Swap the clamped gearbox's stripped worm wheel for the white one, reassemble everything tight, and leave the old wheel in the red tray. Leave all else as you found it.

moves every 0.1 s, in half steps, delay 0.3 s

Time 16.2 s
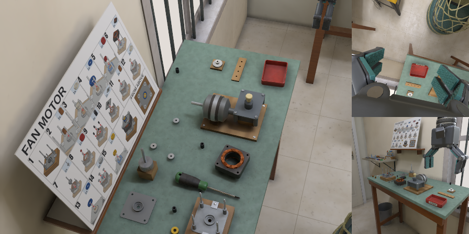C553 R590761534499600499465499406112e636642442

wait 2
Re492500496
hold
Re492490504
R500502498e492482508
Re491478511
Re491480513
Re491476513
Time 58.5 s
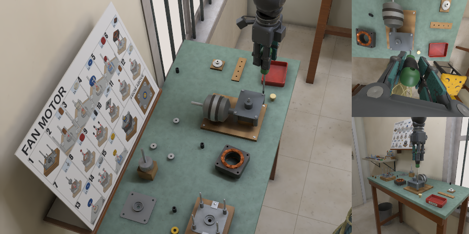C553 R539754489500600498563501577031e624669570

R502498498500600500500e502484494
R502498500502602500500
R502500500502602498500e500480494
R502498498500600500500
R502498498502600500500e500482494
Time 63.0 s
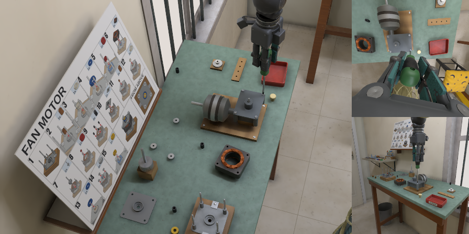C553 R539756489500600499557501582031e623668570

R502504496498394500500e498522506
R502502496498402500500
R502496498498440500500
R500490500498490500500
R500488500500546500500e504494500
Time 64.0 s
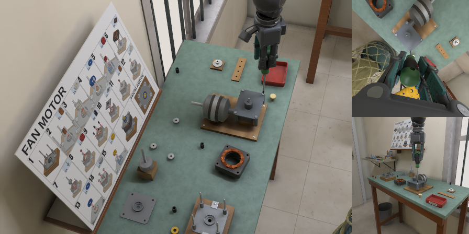C553 R539754489500600499493501600031e623672571

R502500500502602500500e500484494
R502500500502602500500
R502498502500602500500e504484496
R502498502500602500500e504484496
R502500500502602500500e500486494
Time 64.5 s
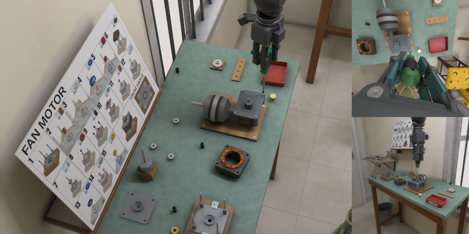C553 R539754489500600499577501564031e624667570

R502500498502600500500
R502498498502600500500e500480492
R502496498500602500500
R502498498500600500500e500480492
R502498498500600500500
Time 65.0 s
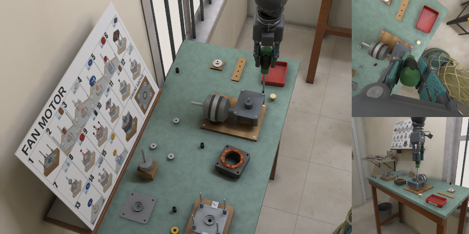C553 R540754490499600500597501475031e624663568

R502500498502602500500e497478488
R502498496502602500500
R502498496500602500500e495476486
R500498498500604500500
R500500498500604500500e495474484
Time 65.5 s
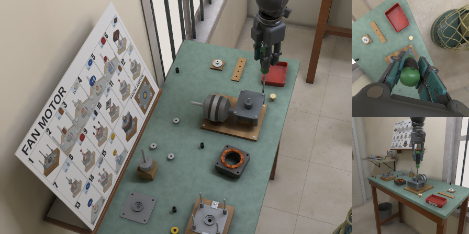C553 R540754489499600500535501406031e624657565

R498498496502604500500e493476482
R498498496502606500500
R500500496500606500500e495470478
R500504498500592500500
R500510500500552500500
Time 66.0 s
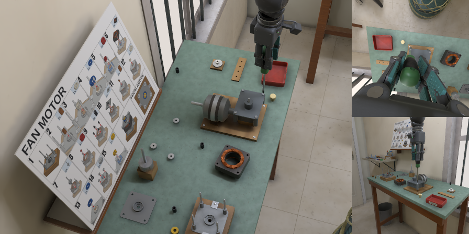C553 R540754489500600501442500419031e623649561

R498510500500518500500
R500506498
hold
hold
R500502500
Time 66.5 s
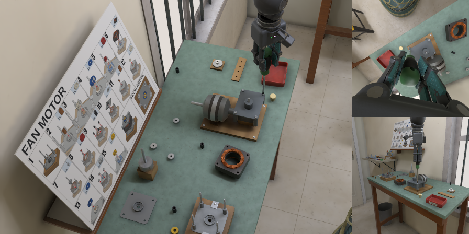C553 R540756488500600500408500460031e621644557

R500502500500486498500e498512508
R502504500500446500500
R502504500500410500500e503532520
R502504502498396500500
R502504502498392498500e505536522
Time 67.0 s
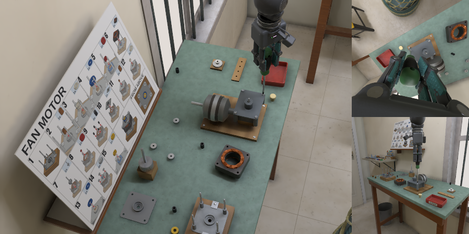C553 R540756488500600500412500452031e621644557

R502504502498392498500
R500504502500396500500e503532518
R500504502500398500500
R500504502500396498500e501530516
R500504502500398498500
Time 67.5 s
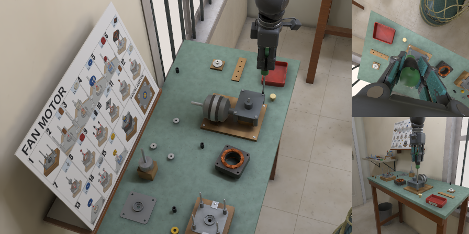C553 R540756489499600500489500401031e623652562

R500504502498396500500e503528514
R500504500498396500500
R498504500500398500500e499526510
R498504500500396498500
R498504500498396498500e501526510
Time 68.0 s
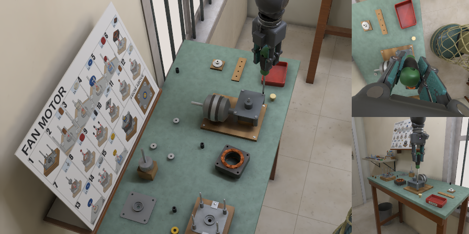C553 R540756489499600500574501433031e624659566

R498504500498398500500
R500504498498398500500e498524508
R498504498500396500500
R498504498500396500500e496524506
R498504498498396498500
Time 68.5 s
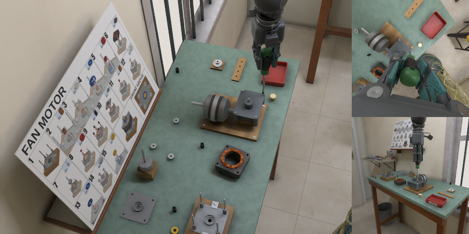C553 R539756490499600499598501522031e624664568

R500504498498398500500e498518504
R500504496498398500500e498520506
R502504496500396500500
R500504496500396500500e496518504
R502504498498398500500
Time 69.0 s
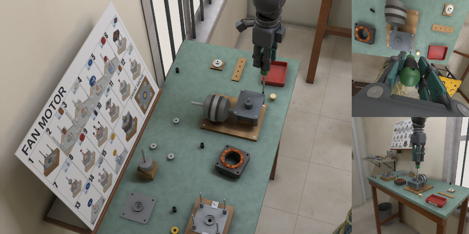C553 R539756489500600499539501592031e623669570

R502502498498406500500e500520506
R502496498498444500500
R500490498500490498500
R500488500500542498500
R500492500500582500500e506484498
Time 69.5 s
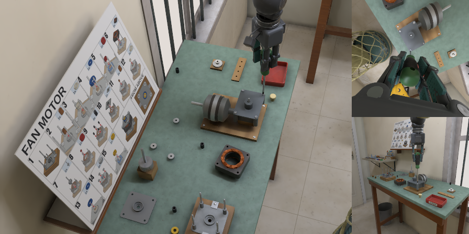C553 R539755489500600500453500588031e623673571

R500496502502600502500e504488498
R500500502502602500500
R500500502500602500500e504484496
R500498500502602500500
R502498500502604500500e502484496
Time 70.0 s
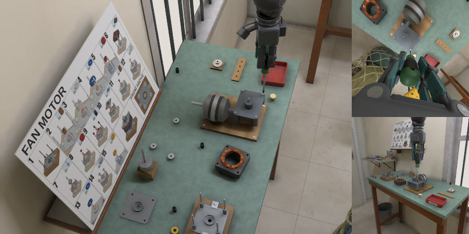C553 R539754489500600499510501599031e623670570

R502498500502602500500
R502500502500602500500e504484496
R502498500500602500500
R502498500502602500500e502484494
R502498498502602500500
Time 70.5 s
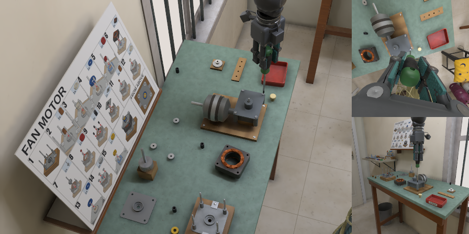C553 R539754489500600499588501548031e624665569

R502500498502602500500e500480492
R502498500502604500500
R502498498500604500500e499478490
R502502498500602500500
R502504498502586500500e495484490
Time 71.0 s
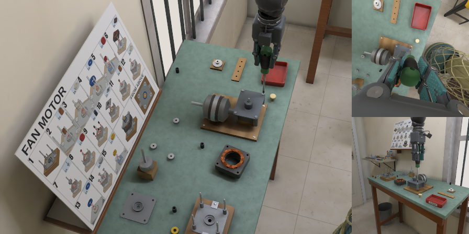C553 R540754489499600500590501456031e624660567

R500508498500548500500
R500512498500514500500
hold
hold
R500502500500456500500
